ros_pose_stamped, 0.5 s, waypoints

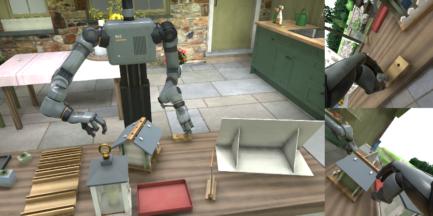R 614 -188 1035, 6 40 -92, 20 89 40, 40, tips 17 19 124, 26 75 125, 6 75 124, -13 40 67. L 439 261 873, 1 38 -93, -100 3 0, 20, tips 17 -24 124, 25 -60 125, 6 -60 125, -13 -40 66. Base. Camera 1574 -22 1640, -87 11 -47, 15 99 -3
right_pose: {position: {x: 0.6141, y: -0.1884, z: 1.0348}, orientation: {x: 0.106, y: 0.973, z: 0.205, w: 0.009}}
right_gripper: {position: 0.0402}
right_thumb: {thumb_x: 0.0172, thumb_y: 0.0185, thumb_z: 0.1239}
right_index: {index_x: 0.0261, index_y: 0.0752, index_z: 0.1249}
right_middle: {middle_x: 0.0056, middle_y: 0.0753, middle_z: 0.1244}
right_ring: {ring_x: -0.0131, ring_y: 0.0402, ring_z: 0.0666}
left_pose: {position: {x: 0.4392, y: 0.2610, z: 0.8730}, orientation: {x: -0.685, y: 0.703, z: 0.133, w: 0.138}}
left_gripper: {position: 0.0198}
left_thumb: {thumb_x: 0.0168, thumb_y: -0.0239, thumb_z: 0.1238}
left_index: {index_x: 0.0247, index_y: -0.0602, index_z: 0.1251}
left_middle: {middle_x: 0.0056, middle_y: -0.0602, middle_z: 0.1252}
left_ring: {ring_x: -0.0131, ring_y: -0.0401, ring_z: 0.0664}
base: {forward: 0.0000, left: 0.0000, turn_left: 0.000}

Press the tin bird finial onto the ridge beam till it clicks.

right_pose: {position: {x: 0.6141, y: -0.1883, z: 1.0349}, orientation: {x: 0.106, y: 0.973, z: 0.205, w: 0.009}}
right_thumb: {thumb_x: 0.0171, thumb_y: 0.0184, thumb_z: 0.1239}
right_index: {index_x: 0.0260, index_y: 0.0751, index_z: 0.1241}
right_ring: {ring_x: -0.0132, ring_y: 0.0402, ring_z: 0.0667}
left_pose: {position: {x: 0.4387, y: 0.2615, z: 0.8771}, orientation: {x: -0.685, y: 0.703, z: 0.133, w: 0.138}}
left_gripper: {position: 0.0019}
left_thumb: {thumb_x: 0.0184, thumb_y: -0.0413, thumb_z: 0.1195}
left_index: {index_x: 0.0236, index_y: -0.0523, index_z: 0.1224}
left_middle: {middle_x: 0.0056, middle_y: -0.0543, middle_z: 0.1215}
left_ring: {ring_x: -0.0131, ring_y: -0.0401, ring_z: 0.0625}
